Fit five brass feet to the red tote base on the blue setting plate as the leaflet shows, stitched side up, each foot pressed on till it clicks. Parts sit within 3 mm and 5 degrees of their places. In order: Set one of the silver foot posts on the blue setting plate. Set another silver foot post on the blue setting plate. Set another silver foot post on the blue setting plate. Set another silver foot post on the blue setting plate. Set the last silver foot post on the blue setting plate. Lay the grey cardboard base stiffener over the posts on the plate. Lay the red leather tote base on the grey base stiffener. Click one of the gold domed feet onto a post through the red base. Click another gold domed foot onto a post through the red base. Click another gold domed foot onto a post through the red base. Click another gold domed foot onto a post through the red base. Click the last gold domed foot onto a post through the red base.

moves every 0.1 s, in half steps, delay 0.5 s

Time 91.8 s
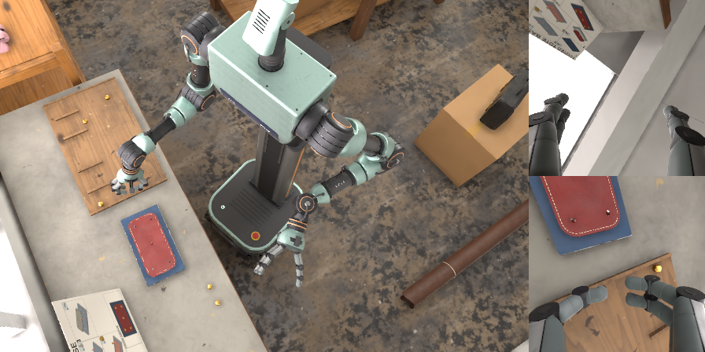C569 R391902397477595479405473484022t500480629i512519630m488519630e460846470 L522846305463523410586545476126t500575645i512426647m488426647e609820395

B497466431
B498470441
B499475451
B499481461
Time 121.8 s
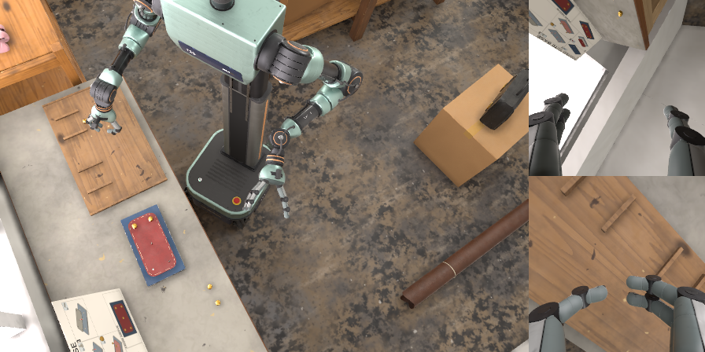C569 R366902449478596483405483527022t500480629i512519631m488519631e411836531 L523846354487523404589545498126t500575645i512426647m488426647e587820464

hold
hold
R489498512502494502500
R477500525505488505500
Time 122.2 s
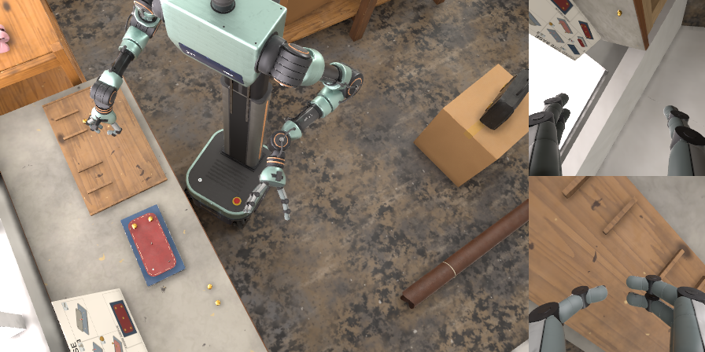C569 R366902449478596483405483527022t500480629i512519631m488519631e411836531 L523846354487523404589545498126t500575645i512426647m488426647e587820464

R462500544509482507500
R453502555513476508500
R444502560513472508500
R442508565515470508500
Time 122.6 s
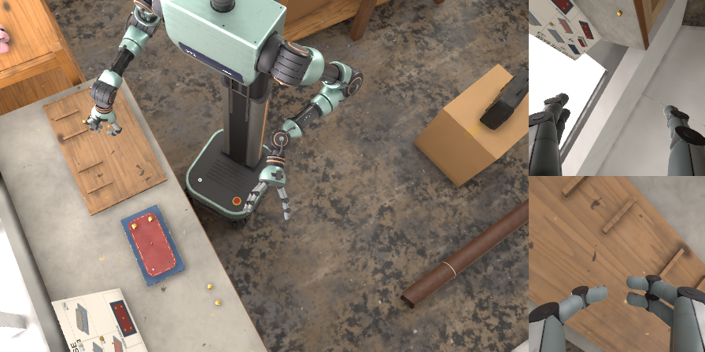C569 R366902449478596483405483527022t500480629i512519631m488519631e410835532 L523846354487523404589545498126t500575645i512426647m488426647e587820464

R444512560515472508500
R451516555513474508500
R463516541509480505500
R476516530506486503500
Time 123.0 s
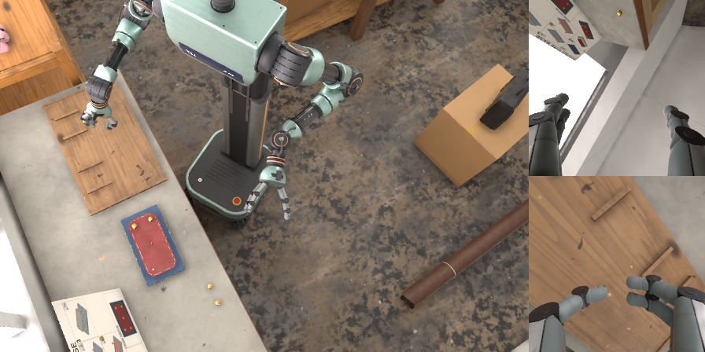C569 R358902458475596486403477512022t500480629i512519631m488519631e400828539 L523846354487523404589545498126t500575645i512426647m488426647e587819464

R488510514504492501500
hold
hold
hold
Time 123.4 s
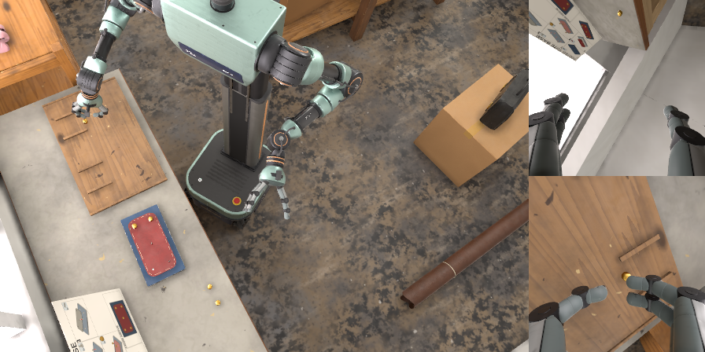C569 R346906471473596491405472489022t500480629i512519631m488519631e392820543 L523846354487523404589545498126t500575645i512426647m488426647e587819464

hold
hold
R502498498
hold
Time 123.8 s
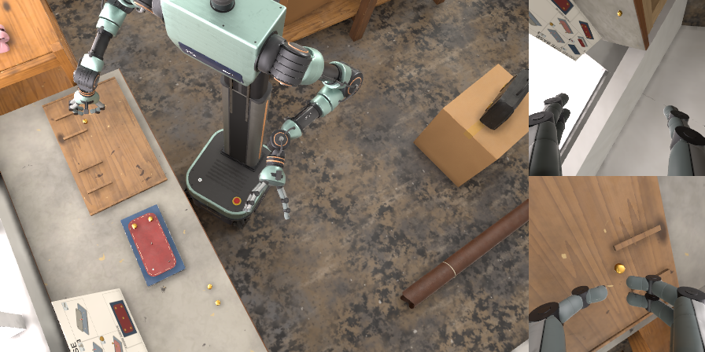C569 R345907472472596491405471485022t500480629i512519631m488519631e392819543 L523846354487523404589545498126t500575645i512426647m488426647e587819464

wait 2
R493510495503504492500
R486522490505508479500
R480532487508510471500
R480536485508512469500
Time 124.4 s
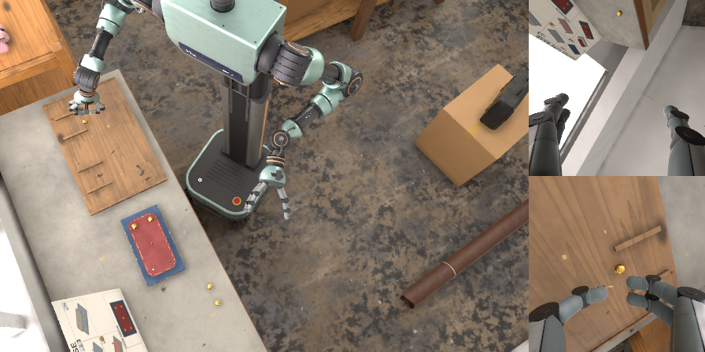C569 R345907472472596491405471485022t500480629i512519631m488519631e392820543 L523846354487523404589545498126t500575645i512426647m488426647e587820464

R484538486506510473500
R491540491505508477500
R498532498504504487500
R500522500501502496500
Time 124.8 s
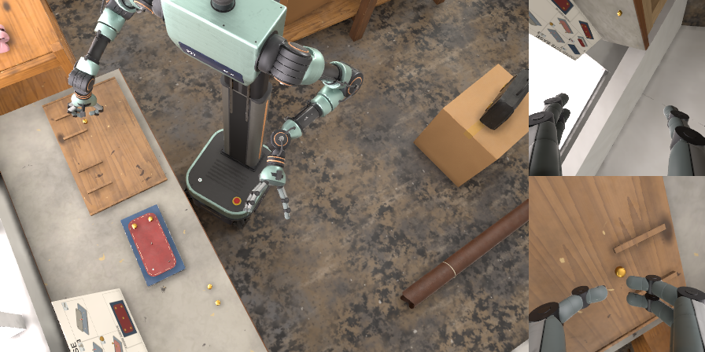C569 R342911471484599496402483489022t500480629i512519631m488519631e391824536 L523846354487523404589545498126t500575645i512426647m488426647e587819464

R502510502
hold
hold
hold
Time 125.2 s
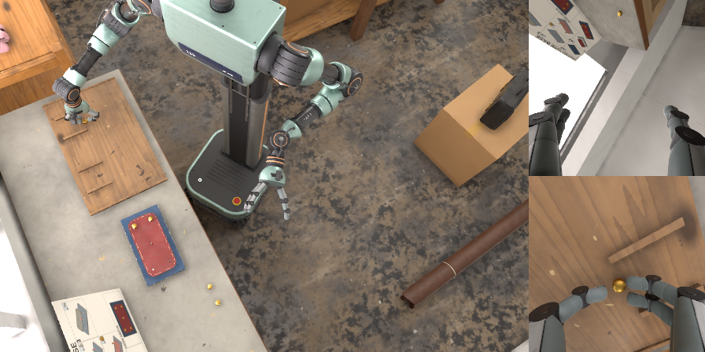C569 R340919468500600500400500494022t500480629i512519631m488519631e389830523 L523846354487523404589545498126t500575645i512426647m488426647e587819464

R501498504
R499498506
hold
hold
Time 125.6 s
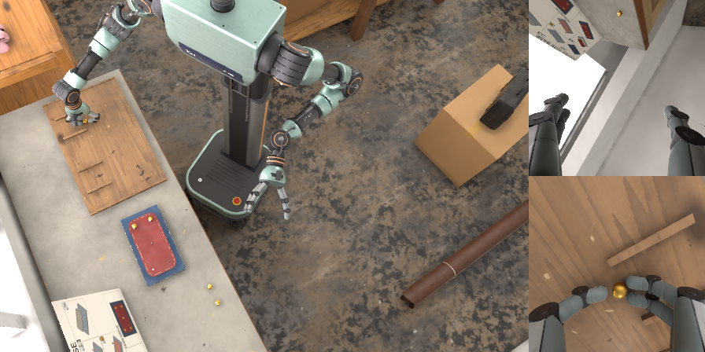C569 R340921469500600500400500494022t500480629i512519631m488519631e390831522 L523846354487523404589545498126t500575645i512426647m488426647e587819464

hold
Rt500506501i500495500m500495500
hold
Rt500505500i500495500m500495500
Rt500503500i500495500m500495500
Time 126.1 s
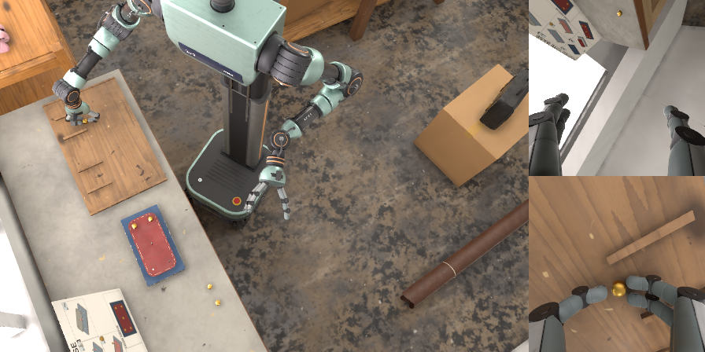C569 R340921469500600500400500494022t500480629i512519631m488519631e390830523 L523846354487523404589545498126t500575645i512426647m488426647e587820464

Rt500502500i500495500m500495500
Rt500500499i500495500m500495500
Ri500499499m500499499
Rt500504496i500497497m500497497
Rt500508495i500495496m500495496
